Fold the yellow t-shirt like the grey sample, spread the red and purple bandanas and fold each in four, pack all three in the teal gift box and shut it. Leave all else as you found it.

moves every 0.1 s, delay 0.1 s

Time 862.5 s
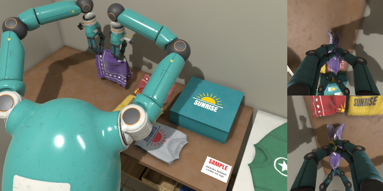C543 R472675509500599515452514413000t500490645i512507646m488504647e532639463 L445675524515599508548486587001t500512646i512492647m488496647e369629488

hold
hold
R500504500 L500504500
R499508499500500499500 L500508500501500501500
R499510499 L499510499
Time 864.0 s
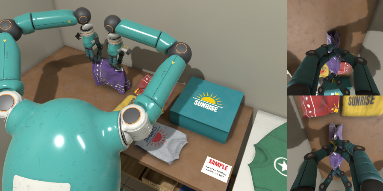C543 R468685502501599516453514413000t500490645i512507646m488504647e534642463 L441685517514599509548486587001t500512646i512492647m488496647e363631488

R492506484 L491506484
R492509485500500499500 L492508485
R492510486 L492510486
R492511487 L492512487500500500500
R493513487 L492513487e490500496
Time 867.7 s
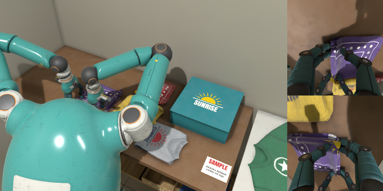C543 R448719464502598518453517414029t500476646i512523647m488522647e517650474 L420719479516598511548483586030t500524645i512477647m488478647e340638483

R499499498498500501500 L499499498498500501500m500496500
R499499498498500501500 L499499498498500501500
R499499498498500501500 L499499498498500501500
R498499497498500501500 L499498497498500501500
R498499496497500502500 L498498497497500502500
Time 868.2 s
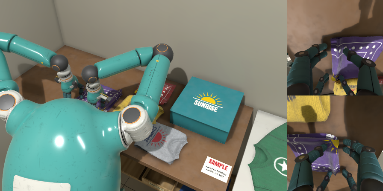C543 R447718463500599515452513413040t500471645i512528647m488528647e518651474 L419718478514599507548487587040t500529645i512472647m488472646e340638483

R498498496497500502500 L498498497497500502500
R498497497498500501500 L498498496497500501500
R497497496497500501500 L498497495497500501500
R497497495497500502500 L497497495497500502500
R497497495497500502500 L497497495497500502500
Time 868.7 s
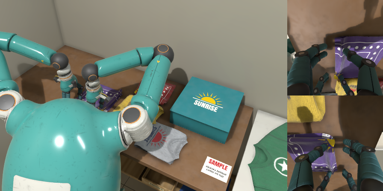C543 R445717460497600509452507412040t500471645i512528647m488528647e518651474 L418717475511599502548493587040t500529645i512472647m488472646e340638482

R497497493496500502500e503497499 L497497494496500502500
R496496492495500503500 L496496492495500503500
R496495493496500502500 L496495493496500503500
R497494495497500502500 L497494495497500502500
R498492498498500501500 L498492498
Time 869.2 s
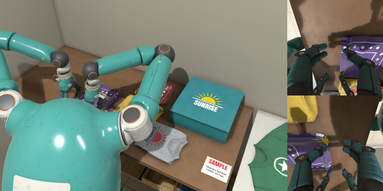C543 R443714457493600502452499412040t500471645i512528647m488528647e519651474 L416714472507600494548502588040t500529645i512472647m488472646e340637482

R500490501 L500490500
R502486503 L502486504e500492495
R504483506 L504483506
R505479509 L505479509
R506476511501500500500 L506476511500500499500
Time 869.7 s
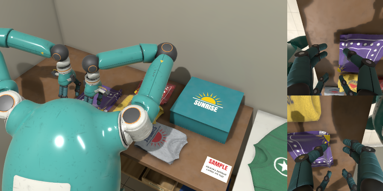C543 R444707458493600501452497412040t500471645i512528647m488528647e521648472 L417707473506600494548503588040t500529645i512472647m488472646e340634480

R507472514 L508472514
R509470516501500500500 L509470516501500499500e503499502
R510467519502500500500 L511468519501500498500
R510468519502500500500 L511469520501500498500
R507480512e505491493 L507480513
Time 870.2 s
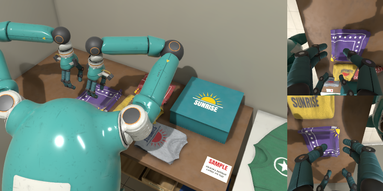C543 R449690467492600504452499412040t500471645i512528647m488528647e526642467 L422691482509599494548501588040t500529645i512472647m488472646e341632480

R503493504501500500500 L502493504
hold
R499501500
hold
hold
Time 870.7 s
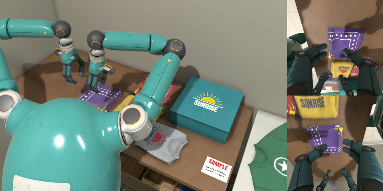C543 R450687469492600505452500412040t500471645i512528647m488528647e528640465 L423687484509599495548500588040t500529645i512472647m488472646e342631480

B499499499
B498495494
B496489488
B493483482
B491478477
B489473472
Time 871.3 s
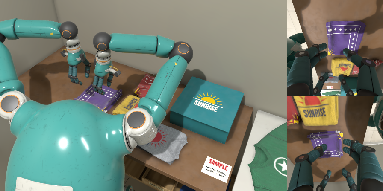C543 R459687465493600505448500414040t500471645i512528647m488528647e534640460 L432687482509599495552500586040t500529645i512472647m488472646e349631480

B487470469
B486468466
B485466464
B485465463
B485465463
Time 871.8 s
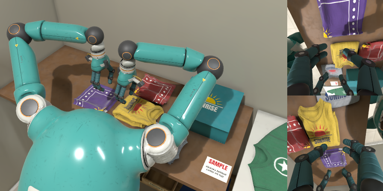C543 R484687450493600506438500422040t500471645i512528647m488528647e558640436 L460687470508599494562500578040t500529645i512472647m488472646e377631479

B485467464
B486470467
B488473470
B490476474
B492480479
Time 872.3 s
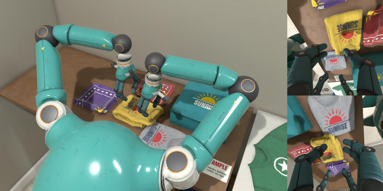C543 R507687432494600507428500430040t500471645i512528647m488528647e579640408 L485687455507599493572500570040t500529645i512472647m488472646e405631474

B494485485
B497491491
hold
hold
hold
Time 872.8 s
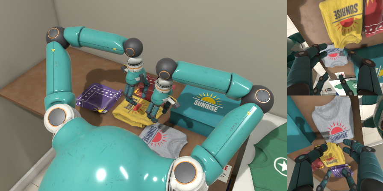C543 R515687426494600507426500433040t500471645i512528647m488528647e587640397 L494687449507599492574500567040t500529645i512472647m488472646e416631472

hold
hold
hold
hold
R501500501501499499500t500495500i500505500m500505500
R503500503503498497500
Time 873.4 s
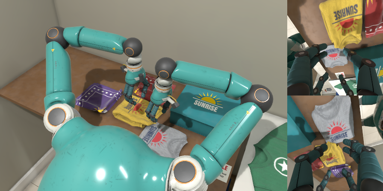C543 R514687426494600507426501433040t500471645i512528647m488528647e587640397 L493687449507599492574500567040t500529645i512472647m488472646e416631472

R504500504504498496500
R504500504504497495500m500502500
R504501504504497495500
R505501505505497495500
R506501505505496494500
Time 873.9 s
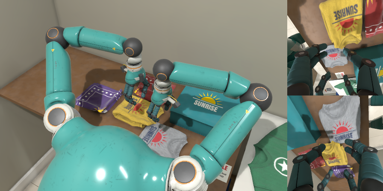C543 R517687428502599514430511430049t500466645i512533647m488532647e586639397 L493687449507599492574500567040t500529645i512472647m488472646e416631472

R507501506505496494500
R507501506506496494500
R508501506506496493500
R508502506506495493500
R508502506507495493500
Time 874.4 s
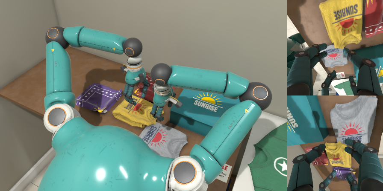C543 R521688432512596525438527427049t500466645i512533647m488533647e585638397 L493687449507599492574500567040t500529645i512472647m488472646e416631472

R509503506507496493500
R510503506508496493500
R511505506508496493500
R512507505509496492500
R513509505509496492500
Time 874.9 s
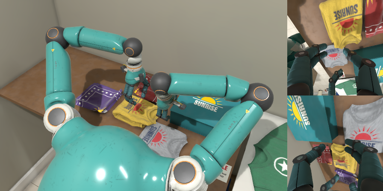C543 R527690436522589540449546427049t500466645i512533647m488533647e586638396 L493687449507599492574500567040t500529645i512472647m488472646e416631472

R513510505508496493500e506502495
R512511505508497493500
R510510506508497493500
R507510506507497494500
R506509506506497495500
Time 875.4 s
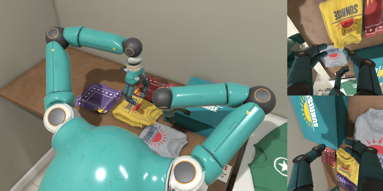C543 R533695439531578555461563433049t500466645i512533647m488533647e588640395 L493687449507599492574500567040t500529645i512472647m488472646e416631472

R505508506504499497500
R503508506503500498500
R502507505502500499500
R502506505502500499500
R503506504502500499500
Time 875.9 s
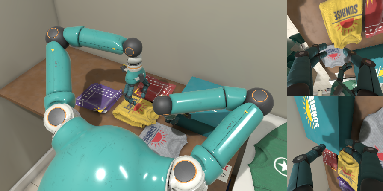C543 R535699442533572561465569437049t500466645i512533647m488533647e588644397 L493687449507599492574500567040t500529645i512472647m488472646e416631472

R502505504
R501503502501500500500
hold
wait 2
R501500501
R502500503
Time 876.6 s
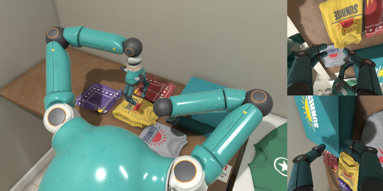C543 R536701443534571562466571438049t500466645i512533647m488533647e589645398 L493687449507599492574500567040t500529645i512472647m488472646e416631472

R503500504500500499500
R503499505
R502499504
R502499503501500500500
R502498503
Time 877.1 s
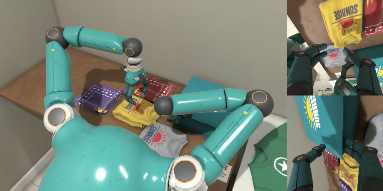C543 R537701445534570562467571438049t500466645i512533647m488533647e589646397 L493687449507599492574500567040t500529645i512472647m488472646e416631472

R501498502
R500497501
R500496501
R500495500
R500494500
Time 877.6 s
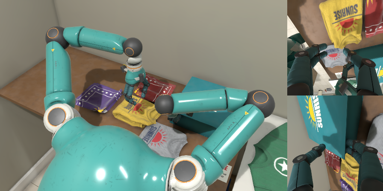C543 R538699446534570563467571438049t500466645i512533647m488533647e590645396 L493687449507599492574500567040t500529645i512472647m488472646e416631472

R500494500501500499500
R500494500
R500495500
R500495501
R500495501
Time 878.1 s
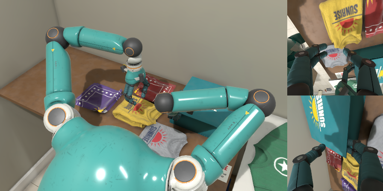C543 R538696446535569563467572439050t500466645i512533647m488533647e589643396 L493687449507599492574500567040t500529645i512472647m488472646e416631472

R500494500501500500500
R500495500
R500495500
R500496500500500499500
hold
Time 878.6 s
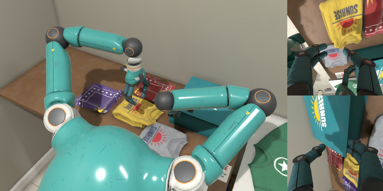C543 R538694447535569564467573440050t500466645i512533647m488533647e589642395 L493687449507599492574500567040t500529645i512472647m488472646e416631472

R500500500500500500500
hold
hold
R500496500
R501492501501500500500
R501490502502500500500
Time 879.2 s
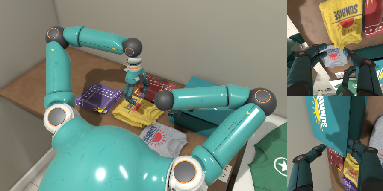C543 R538692447535568564468573440050t500466645i512533647m488533647e589641395 L493687449507599492574500567040t500529645i512472647m488472646e416631472

R501490502502500500500
R501489503502500499500
R502488503502500499500
R502487504502500499500
R503487504503500498500
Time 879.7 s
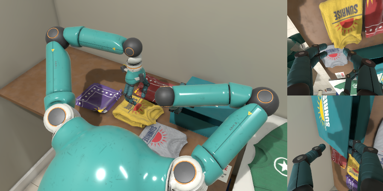C543 R538687448536566566468575443050t500466645i512533647m488533647e589639393 L493687449507599492574500567040t500529645i512472647m488472646e416631472

R503486505503500498500
R503485505503500498500
R503484505504500498500e499491494
R502484505504500498500
R502483505504500498500
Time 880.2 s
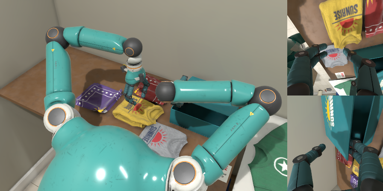C543 R540678451538560570471580447050t500466645i512533647m488533647e589636390 L493687449507599492574500567040t500529645i512472647m488472646e416631472

R503483505504500498500
R503482505504500498500m500499499
R503482506504500498500
R504482507504500498500
R504482507503500498500
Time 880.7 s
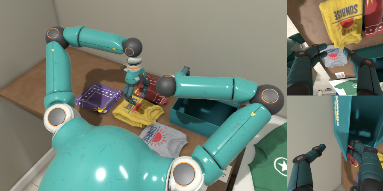C543 R542669454540554574474584453050t500466645i512533647m488533646e589633388 L493687449507599492574500567040t500529645i512472647m488472646e416631472

R504482508503500498500
R504482508504500498500
R505483509504500498500
R505483509504500498500m500500501
R505483510504500498500
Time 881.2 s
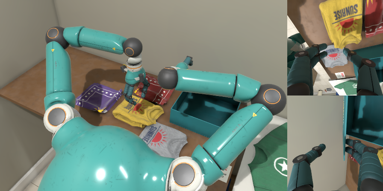C543 R544659458542547577477588459050t500466645i512533647m488533646e589631386 L493687449507599492574500567040t500529645i512472647m488472646e416631472

R505484510504500498500
R506485511504500498500
R506485511504500498500
R506486511504500497500
R506487511505500497500
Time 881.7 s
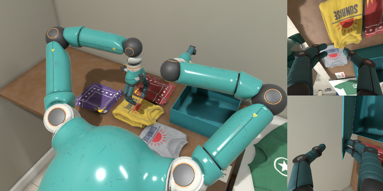C543 R547650464544540581481592465050t500466645i512533647m488534647e589630385 L493687449507599492574500567040t500529645i512472647m488472646e416631472

R506488512505500498500e500498498
R507489512504500498500
R506490511504500498500
R506491511504500498500
R506492511504500498500
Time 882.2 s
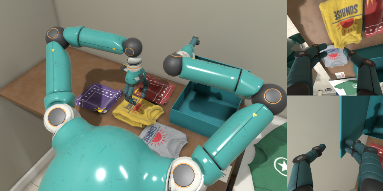C543 R551643470546531583485595473050t500466645i512533647m488533647e589629385 L493687449507599492574500567040t500529645i512472647m488472646e416631472

R506493511504500498500
R506493510503500498500
R505494509503500498500
R505495509503500498500
R505495509503499498500
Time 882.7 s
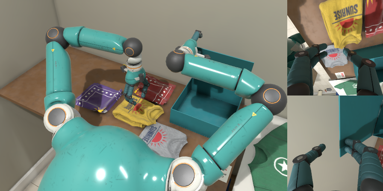C543 R554639476547524585488597479050t500466645i512533647m488533647e589630386 L493687449507599492574500567040t500529645i512472647m488472646e416631472

R504495508503499499500
R504496507502500499500
R502498504
R500499501501500500500
hold
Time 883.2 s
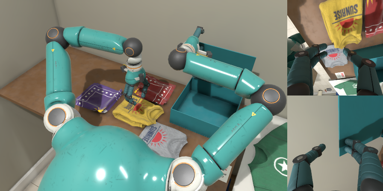C543 R556637480547520586491598483050t500466645i512533647m488533647e589631387 L493687449507599492574500567040t500529645i512472647m488472646e416631472

R500500500
R501500501
R502499505501500499500
R504497508502500498500
R505496510502500498500
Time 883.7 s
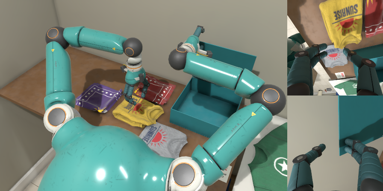C543 R557636481547518587491598485050t500466645i512533647m488533647e589632387 L493687449507599492574500567040t500529645i512472647m488472646e416631472

R505496511502500499500
R505496511503500499500
R506497511503500498500
R506497511503500498500
R506497511503500498500
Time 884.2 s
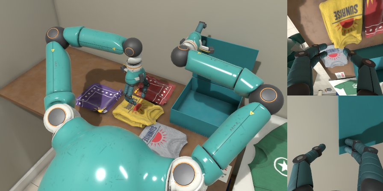C543 R560634487548512587494599489050t500466645i512533647m488533647e589633389 L493687449507599492574500567040t500529645i512472647m488472646e416631472

R506497511503500498500
R506498511503500499500
R506499510503500499500e499500502
R505499510502500498500
R504498509502500499500
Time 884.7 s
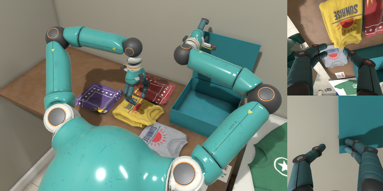C543 R563633493548506588497600494050t500466645i512533647m488533647e588634390 L493687449507599492574500567040t500529645i512472647m488472646e416631472

R505500509502500499500
R505500508502500499500
R504499506502500499500
R503499505
R502500505
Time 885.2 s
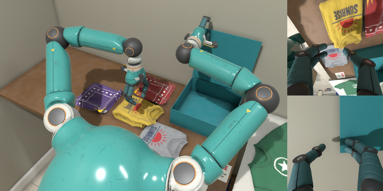C543 R565632497548502588499600498050t500466645i512533647m488533647e588635392 L493687449507599492574500567040t500529645i512472647m488472646e416630472

R502501505501500499500
R502500504
R502500504501500500500
R502500503
R501500502
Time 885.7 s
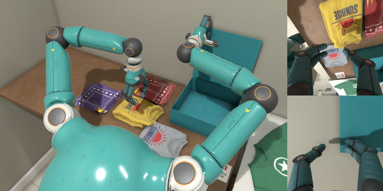C543 R567632500548501588500600499050t500466645i512533647m488533647e588636393 L493687449507599492574500567040t500529645i512472647m488472646e416630472

R501499502
hold
hold
hold
R499501498
R497501495
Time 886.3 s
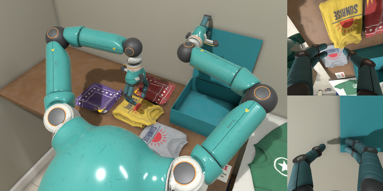C543 R567632500548501588500600499050t500466645i512533647m488533647e588637394 L493687449507599492574500567040t500529645i512472647m488472646e416630472

R496500493
R495500493499500501500
R495501492498500501500
R495501491
R495501491498500501500
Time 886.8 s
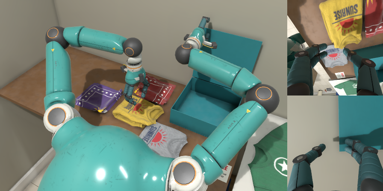C543 R564632496548502588499600498050t500466645i512533647m488533647e588636392 L493687449507599492574500567040t500529645i512472647m488472646e416630472

R495501491498500501500
R494501492
R495501493499500501500
R496501494
R497500495499500500500
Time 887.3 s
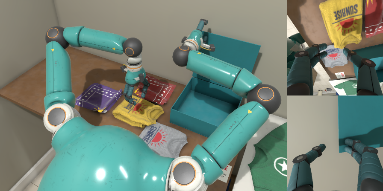C543 R562633492548505588497600495050t500466645i512533647m488533647e588635391 L493687449507599492574500567040t500529645i512472647m488472646e416630472

R499500497499500500500
hold
R500500500
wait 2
R501500503
R503499505501500500500
